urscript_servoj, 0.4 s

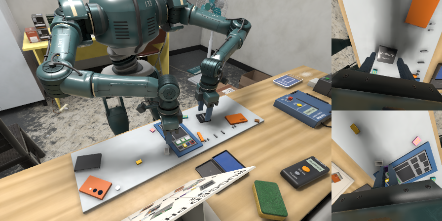R joints 74 21 -89 85 -104 84 -5, 480 -62 57, 0 0 -100, -93 36 0, 11. L joints 76 41 -96 106 75 -79 142, 420 154 44, 0 0 -100, 97 -26 0, 60. Torso joints 403. Base. Camera 869 -296 533, -68 40 -61, 51 86 -1
servoj([1.2959, 0.3736, -1.5471, 1.4915, -1.8186, 1.4725, -0.0787]) # right
rq_move(230) # right
servoj([1.3233, 0.7134, -1.6723, 1.8532, 1.3129, -1.3761, 2.4870]) # left
rq_move(115) # left
set_torso([0.403])
set_base([0.000, 0.000, 0.0000])

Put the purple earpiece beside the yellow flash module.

servoj([1.3092, 0.2466, -1.5639, 1.2940, -1.7966, 1.4486, -0.4270]) # right
rq_move(238) # right
set_base([0.000, 0.000, -0.0001])
